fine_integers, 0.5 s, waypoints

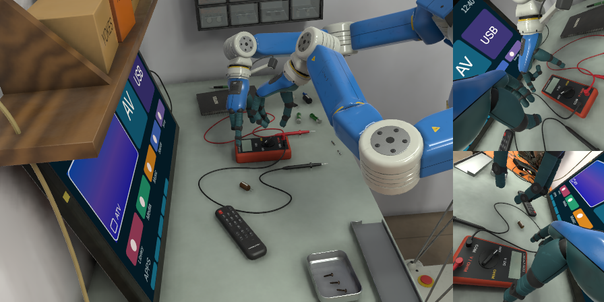R 623 -197 78, -12 3 -99, 40 91 -2, 72, tips 15 -12 123, 15 106 124, 6 43 74. L 554 -110 147, -1 1 -100, -93 36 1, 26, tips 15 -26 124, 21 -67 125, 4 -67 125. Base. Camera 658 855 689, 2 -84 -54, -100 3 -9
62259,-19731,7797,-6250,-29507,-17,7182,1481,-1233,12278,1534,10582,12351,650,4316,7440,55360,-11016,14749,17767,-25886,-123,2590,1479,-2632,12426,2102,-6723,12521,426,-6722,12542,0,0,0

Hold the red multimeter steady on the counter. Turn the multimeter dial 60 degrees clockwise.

63755,-19465,6033,-174,-29799,-36,7200,1488,-1235,12278,1546,10635,12334,652,4322,7370,56034,-18652,9898,16378,-26864,-9,2567,1491,-2618,12429,2097,-6686,12529,428,-6739,12549,6,22,3
